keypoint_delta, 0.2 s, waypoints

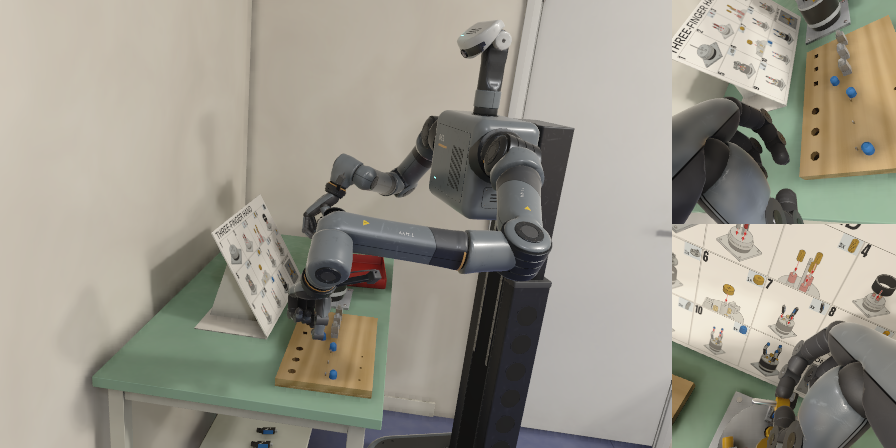R -5 493 1490, 22 92 -33, -94 29 18, 0, tips 17 33 108, 25 55 109, 6 45 66, -13 42 58. L -8 508 950, 0 100 0, 38 0 -93, 12, tips 18 -27 108, 26 -66 109, 6 -44 75, -13 -40 66. Base. Camera 679, 2 29 96, 100 -8 0

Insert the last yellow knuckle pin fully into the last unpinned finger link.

R507494541485501492495499497t501505498i500496498m500500500r500500500 L500500500498500503502500495t500500500i500500500m500500500r500500500 B500500500
